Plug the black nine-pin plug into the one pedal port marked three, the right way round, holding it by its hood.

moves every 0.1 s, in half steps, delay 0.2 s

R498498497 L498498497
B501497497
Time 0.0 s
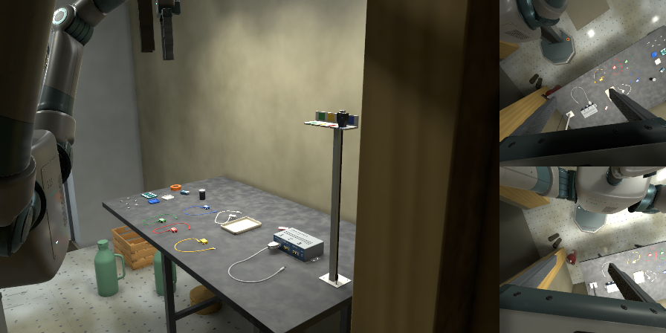C515 R447492465500600500476500597128e426461391 L438496576500600500476500597128e363469583

B504488488
B509475476
B513462464
B516451454
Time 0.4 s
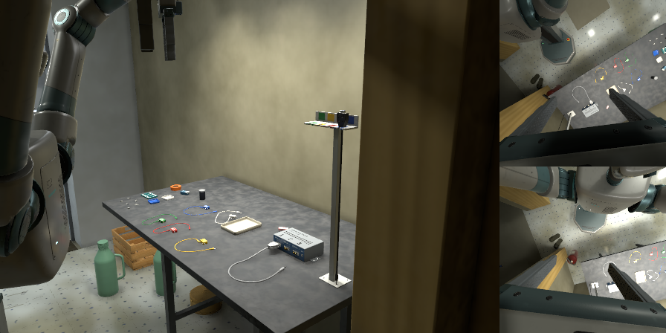C515 R448492460500600499480501598128e427461385 L443497572500600499479501598128e370469578

B518443446
B519438441
B519437439
B519438440
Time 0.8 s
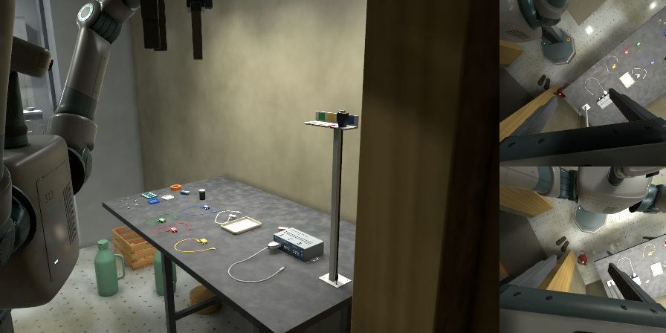C515 R461493423499600500494500600128e426462354 L472496534500600500494500600128e399469554

B518442443
B516448449
B514456457
B511467468
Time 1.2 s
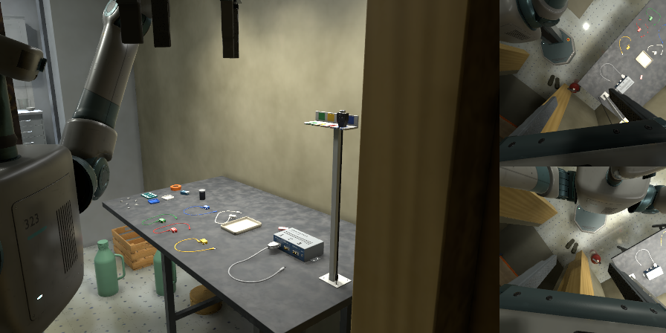C515 R464492385500600500510500599128e420461323 L493496493500600500510500599128e425469525

B507480481
R495498514
hold
hold
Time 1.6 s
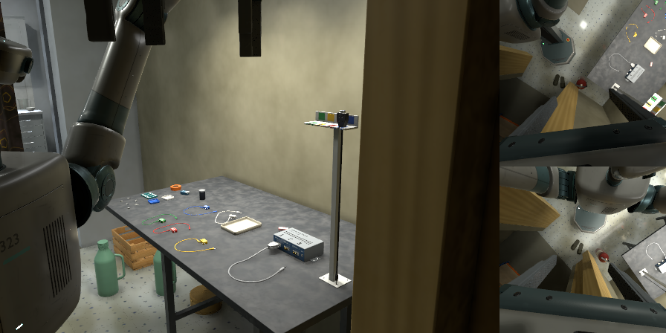C515 R465492368500600501517499599128e416461311 L500496474500600501517499599128e434469512

hold
hold
hold
hold
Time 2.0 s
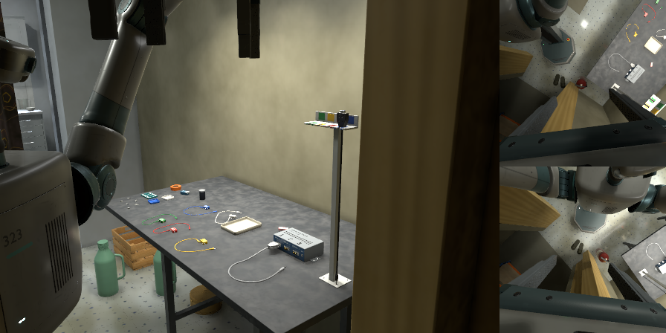C515 R465492372500600499517501599128e416461311 L500496478500600500516500599128e434469512

hold
hold
hold
hold
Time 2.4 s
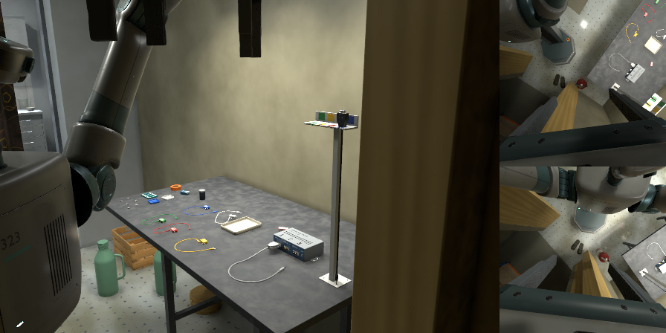C515 R465492370500600500517500599128e416461311 L500496476500600500517500599128e434469512

hold
hold
hold
L509508508503496490460e504510518
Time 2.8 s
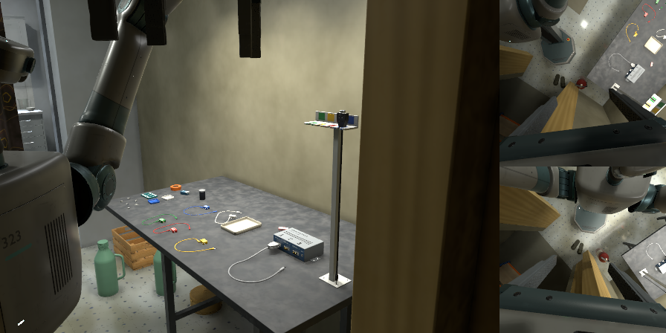C515 R465492371500600500517500599128e416461311 L500496477500600500516500599128e434469512

L522518518504492482460e501522534
L540530532507488469460e491528550
L552540541509484460461e479530554
L560544547511482453500
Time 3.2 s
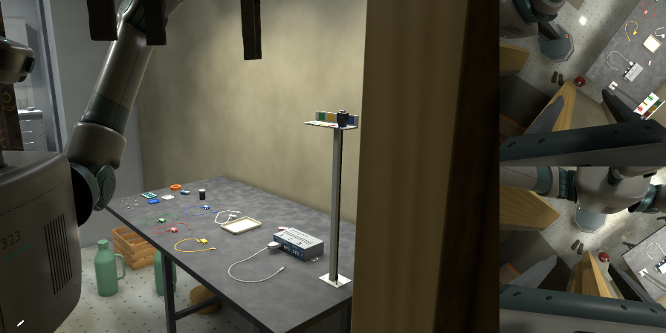C515 R465492371500600500517500599128e416461311 L503499479507600502513497599086e434472516

L563544548512482450500
L564544549512482450500
L564542549512482450500
L564544549512482450500
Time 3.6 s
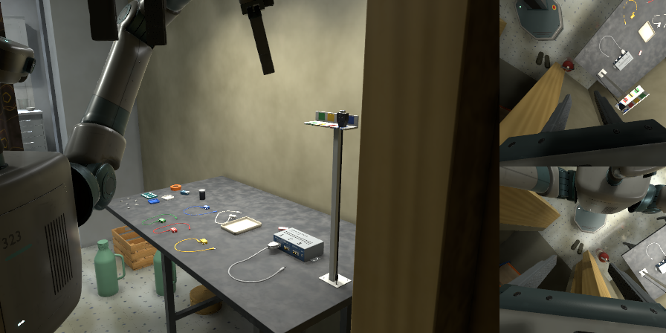C515 R465492371500600500517500599128e416461311 L513506487530595510502489599056e429476525

L564542549512480450500
L562542550512480450500
L562540550512480450500
L559540550512482450500
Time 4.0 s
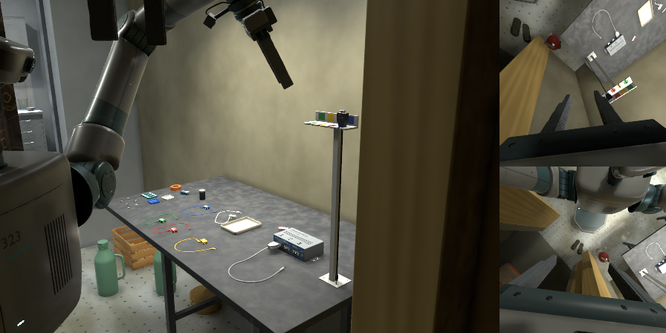C515 R465492371500600500517500599128e416461311 L523513495552583520488484598056e425481532

L559538550512482450500
L558538548512482450500e509536534
L558538548512482450500
L557538550513482452500
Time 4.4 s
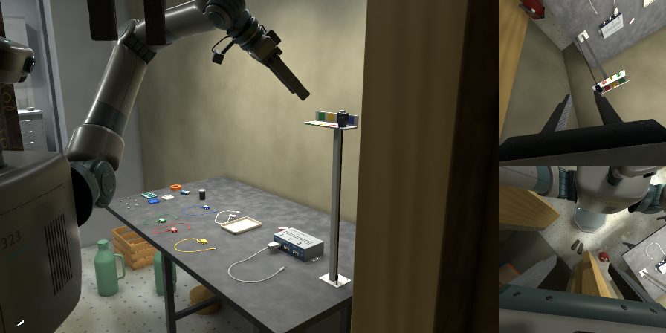C515 R465492371500600500517500599128e416461311 L533519503569566531473483595056e423486538

L557538550513482452500
L554536549512480450500
L553536548512480450500
L553536548512482450500
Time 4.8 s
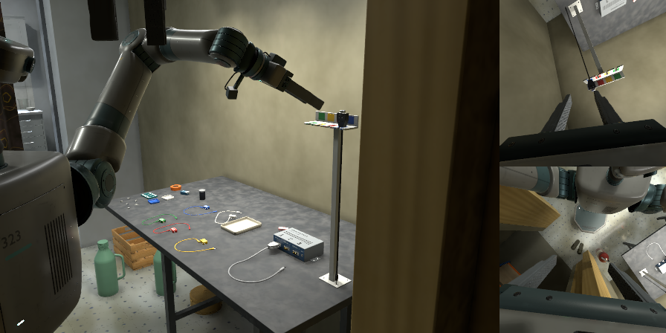C515 R465492371500600500517500599128e416461311 L542526511579544542460486590056e428492542

L553536548512482450500
L553534548513482449500
L549534546513482452500
L540528538511484459500
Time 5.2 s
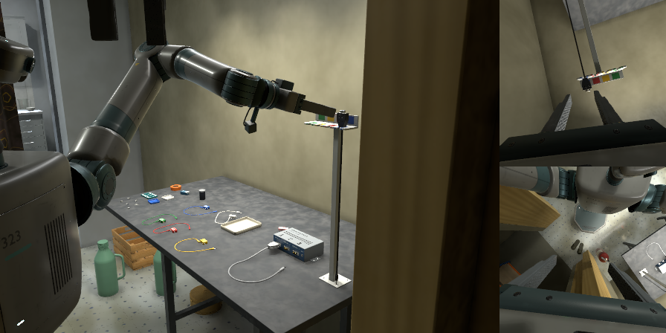C515 R465492371500600500517500599128e416461311 L551532519582520553448493585056e438498543

L528520529508488468500
L515510516506494478500
hold
hold
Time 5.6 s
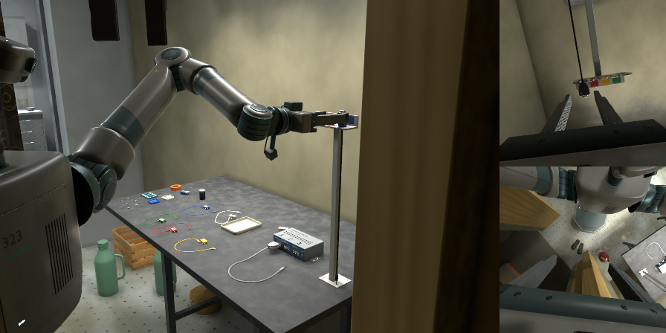C515 R465492371500600500517500599128e416461311 L557536525580502559441499580056e449503543

hold
hold
hold
hold
hold
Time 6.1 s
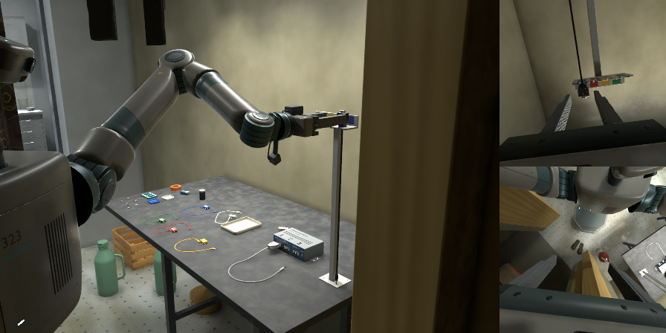C515 R465492371500600500517500599128e416461311 L557536525580500559441500580056e450504543

L495496497
L492494496
hold
hold
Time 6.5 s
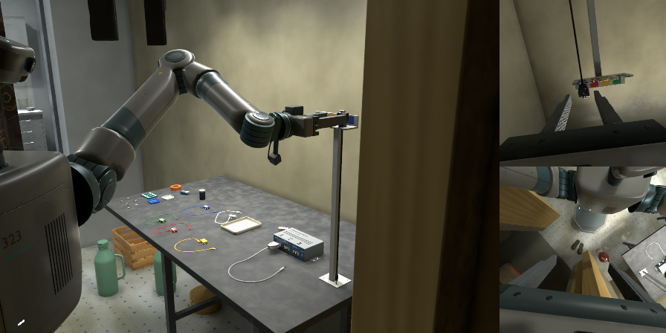C515 R465492371500600500517500599128e416461311 L557536525580500559441500580056e450504543

hold
hold
L515498513
L532500528500498500500
L545500538
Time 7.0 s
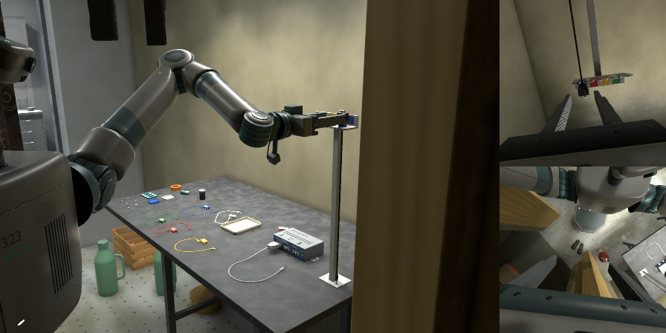C515 R465492371500600500517500599128e416461311 L557536525580500559441500580056e449504543

L545500538
L538498529
L525496519
L513496510
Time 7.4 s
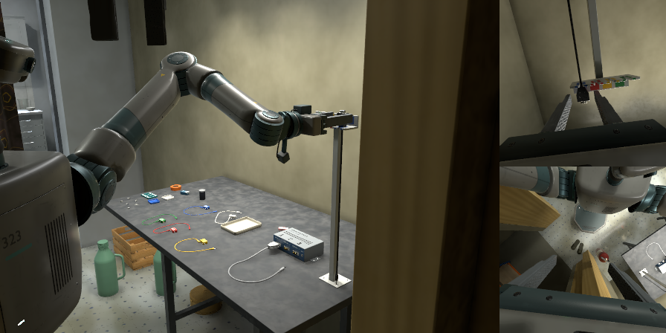C515 R465492371500600500517500599128e416461311 L564537531580500560440500580056e451506543

hold
hold
hold
hold
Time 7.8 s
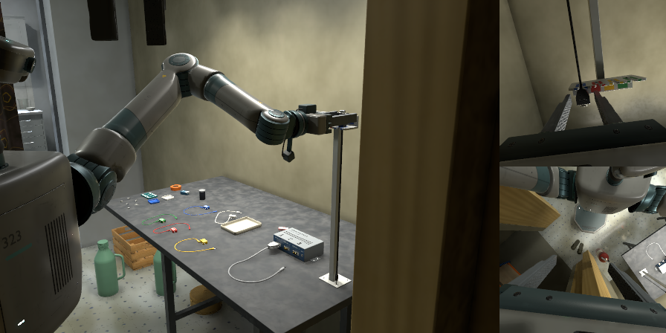C515 R465492371500600500517500599128e416461311 L566537533580500560440500580056e452506543

L496496498500500500460
L496496498500500500460
L496496498500500500465
hold
hold
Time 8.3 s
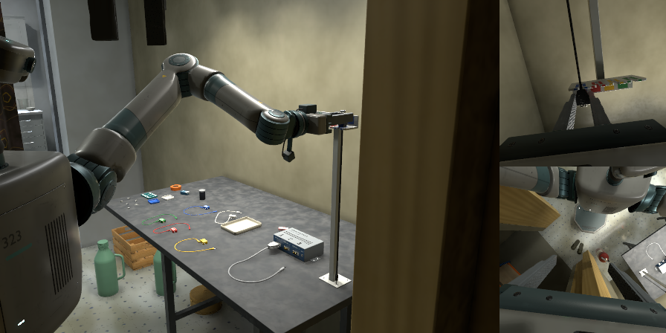C515 R465492371500600500517500599128e416461311 L566537533580500560440500580030e451506543

L498496497
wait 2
L492490493
L487484490
L478480484
L471480479
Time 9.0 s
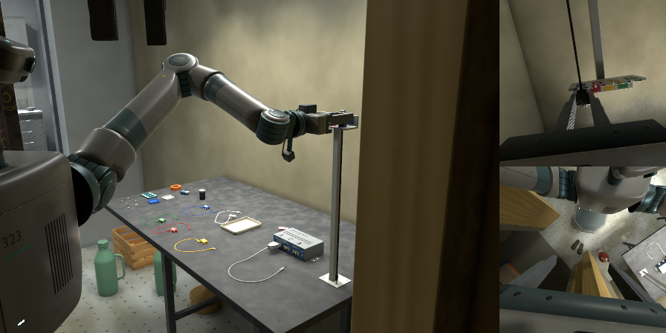C515 R465492371500600500517500599128e416461311 L566536532580500560440500580030e451506543

L463484473
L458488469500500503500e489482493
L459498474495500509500e483482495
L464504483488500517500e474482500
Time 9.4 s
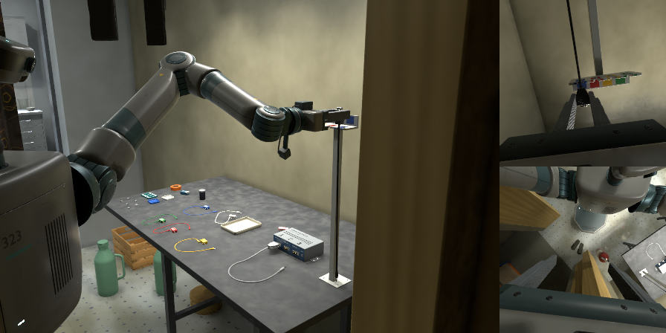C515 R465492371500600500517500599128e416461311 L562534529580500560440500580030e449505543

L462514497480500526500
L457522510475500533500
L450534524471500538500
L446544538469500542500
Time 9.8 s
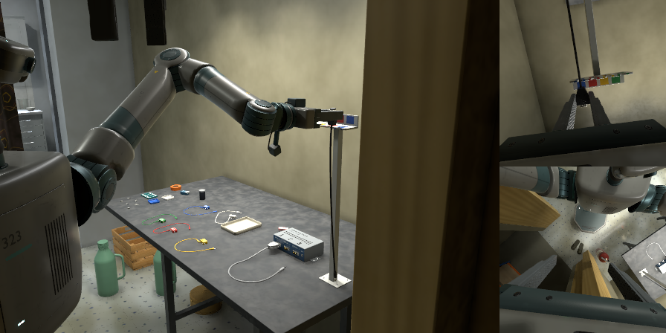C515 R465492371500600500517500599128e416461311 L557535527580511560440500580030e444503545

L441558548468500543500
L440570560468500543500
L439586568468500543500
L440600572469500542500
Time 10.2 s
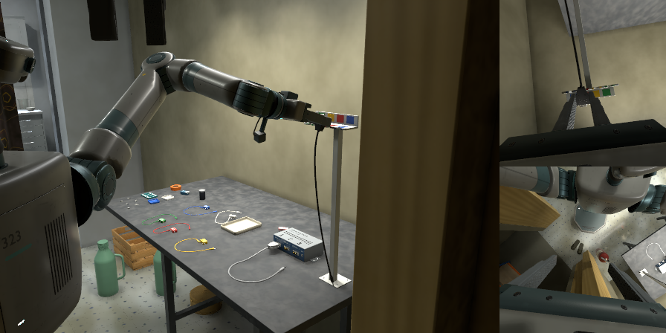C515 R465492371500600500517500599128e416461311 L549542534574537556440500580030e433509552

L442612576471500541500
L447620575471498538500e466598544
L453626573471498538500e474590535
L457630569473498537500e475572527
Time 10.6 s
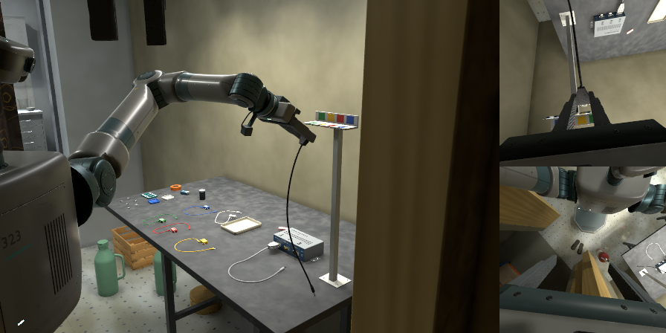C515 R465492371500600500517500599128e416461311 L540558545564561547441500581030e425524561

L463632567474500535500e482556519
L466634564477500533500e487538513
L470636562479500532500
L472640558478500530500
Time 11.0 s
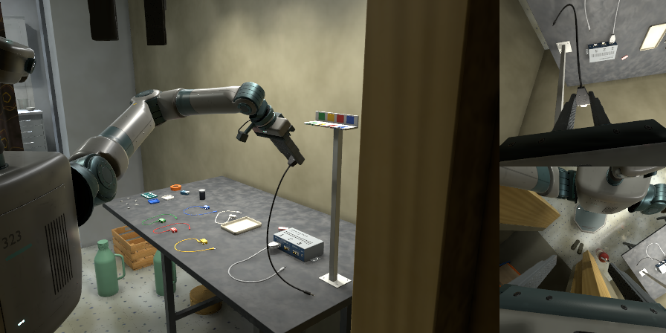C515 R465492371500600500517500599128e416461311 L534578556550578537441500580030e422534564

L476640554478500530500
L479642552479500529500
L484642548479500529500
L487642545481500528500
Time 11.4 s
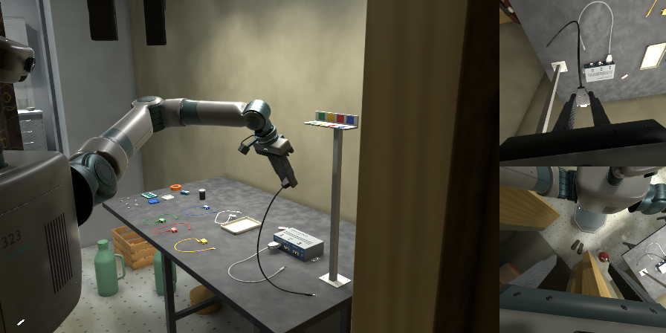C515 R465492371500600500517500599128e416461311 L531600566537589527441500581030e423539565

L490644543481498528500
L491642540481498528500
L494644538481500528500
L496644534481500528500
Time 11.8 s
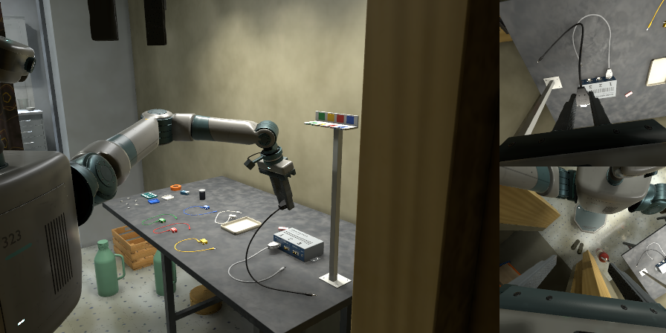C515 R465492371500600500517500599128e416461311 L529622573522596516441500580030e430553566

L501646530481500528500
L504646525481500525500
L509646521488500520500
L513640520493500513500
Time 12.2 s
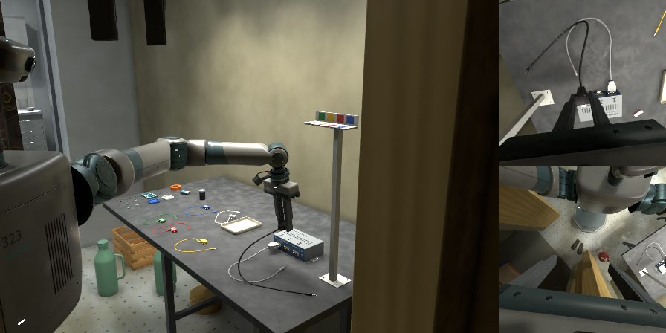C515 R465492371500600500517500599128e416461311 L529645579508600505441501580030e441576562

L512614516
L510580513
L505544506
L502518503
